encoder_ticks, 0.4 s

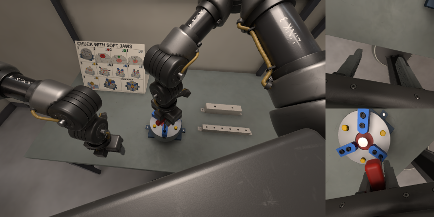R joints 113 8 -122 132 -56 -1 89, 374 -115 1020, 3 -3 -100, -89 -47 -1, 17. L joints 97 11 -114 136 -69 -11 9, 332 121 973, 0 0 -100, -38 -92 0, 69. Torso joints 826. Base. Head -17 56. Camera 119 -21 1511, 54 -17 -83, -30 -95 0
3332,2137,655,3545,1410,2035,3064,17,3153,2174,749,3598,1265,1918,2151,69,826,0,0,2048,1852,2680

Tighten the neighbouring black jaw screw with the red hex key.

3327,2138,661,3539,1403,2051,3258,0,3153,2174,748,3598,1265,1918,2151,69,826,0,0,2048,1852,2680
